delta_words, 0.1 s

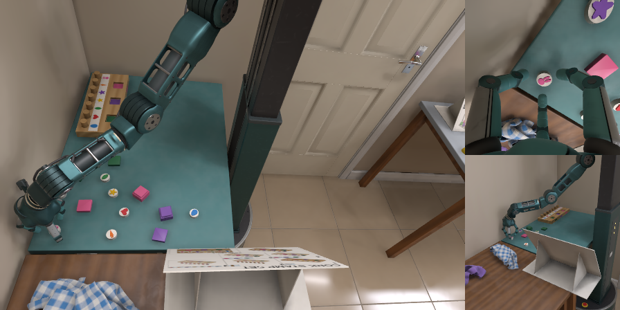R -386 889 390, -1 100 1, 97 1 25, 54, tips 0 -35 152, 30 18 152, -31 18 152. Base. Camera 919, 13 77 63, 99 -16 0

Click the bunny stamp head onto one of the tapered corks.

R right 1 down 11 away 1 tipaway 0 close 20t500512500i490494500m510494500 B500500500
